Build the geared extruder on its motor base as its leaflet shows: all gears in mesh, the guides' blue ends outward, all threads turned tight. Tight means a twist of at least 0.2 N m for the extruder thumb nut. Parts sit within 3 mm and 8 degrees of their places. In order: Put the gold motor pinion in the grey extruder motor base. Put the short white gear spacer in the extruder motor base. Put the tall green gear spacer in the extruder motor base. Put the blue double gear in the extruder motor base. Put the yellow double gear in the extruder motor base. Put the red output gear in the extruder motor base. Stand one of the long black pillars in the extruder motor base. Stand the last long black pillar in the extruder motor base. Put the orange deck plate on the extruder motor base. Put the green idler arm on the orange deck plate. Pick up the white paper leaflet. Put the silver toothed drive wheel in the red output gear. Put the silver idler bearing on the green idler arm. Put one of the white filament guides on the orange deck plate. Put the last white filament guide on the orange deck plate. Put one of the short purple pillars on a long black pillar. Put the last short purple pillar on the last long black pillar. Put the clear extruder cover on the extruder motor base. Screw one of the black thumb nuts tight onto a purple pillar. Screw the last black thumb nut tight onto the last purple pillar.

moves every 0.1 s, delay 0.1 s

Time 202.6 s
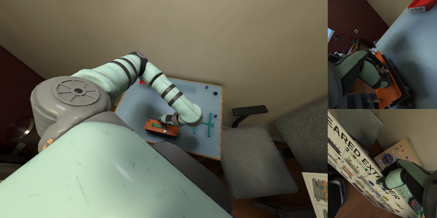C561 R633564196450587504586550494000t513534603i518543605m503543604e587531140 L495647309494600499597505477013t514479590i514444592m505463557e468579344 E539558

L507480502500493498500t500499500m500500505
L513477504501488497500
L518478505501485497500m500500502
Rm501486491 L516482505501487497500
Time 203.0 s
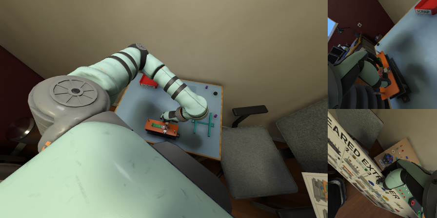C561 R633564196450587504586550494000t513534603i518543605m504543604e587531140 L500639311498600499600502490012t514478590i514444592m505463562e470573346 E539558

L511487504500490498500
L505493502500495499500
hold
Rm501488493
